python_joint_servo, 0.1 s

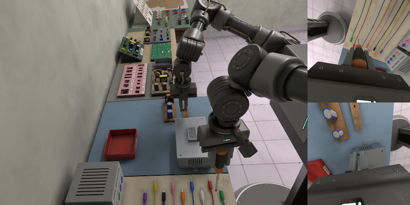R joints 120 25 -118 112 -67 20 83, 493 -191 116, 0 1 -100, -100 -1 0, 8. L joints 147 30 -121 121 -66 42 97, 420 223 272, 0 0 -100, 98 18 0, 29. Torso joints 627. Camera 528 615 782, 9 -79 -61, -99 -4 -10
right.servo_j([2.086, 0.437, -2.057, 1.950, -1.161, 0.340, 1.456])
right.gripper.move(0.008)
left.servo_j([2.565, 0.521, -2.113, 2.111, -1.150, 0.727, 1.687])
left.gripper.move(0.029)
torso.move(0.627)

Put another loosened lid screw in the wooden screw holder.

right.servo_j([2.116, 0.567, -2.107, 1.995, -1.180, 0.326, 1.356])
right.gripper.move(0.000)
left.servo_j([2.564, 0.520, -2.112, 2.111, -1.150, 0.726, 1.689])
left.gripper.move(0.000)
